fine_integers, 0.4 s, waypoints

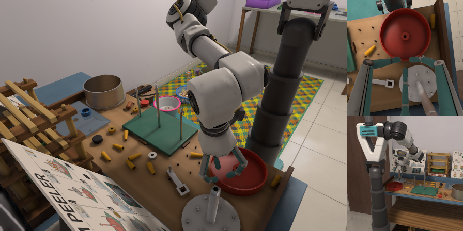R 501 19 81, -25 4 -97, 62 78 -13, 28, tips 0 -21 199, 17 10 199, -17 10 199. Base. Camera 866 172 567, -60 -53 -60, -65 76 -2
50059,1860,8133,-9726,-27169,658,2779,0,-2064,19929,1722,1002,19931,-1742,1047,19937,0,0,0

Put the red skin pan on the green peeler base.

49343,1963,3783,-9729,-27172,660,2824,0,-2024,19955,1635,964,19935,-1636,948,19940,-1,27,0
